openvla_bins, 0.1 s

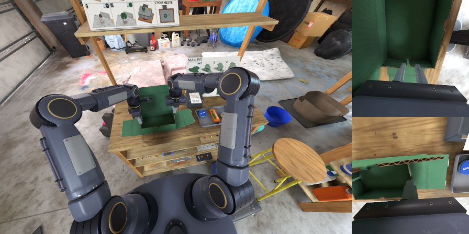R -8 -40 763, -4 62 78, 98 -13 15, 0. L -231 20 763, 2 70 72, 20 70 -69, 26. Base. Head -12 52. Camera 1561, 0 -62 -79

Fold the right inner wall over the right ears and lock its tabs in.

144 127 132 127 126 130 0 128 128 128 128 128 128 62 128 128 128 128 128
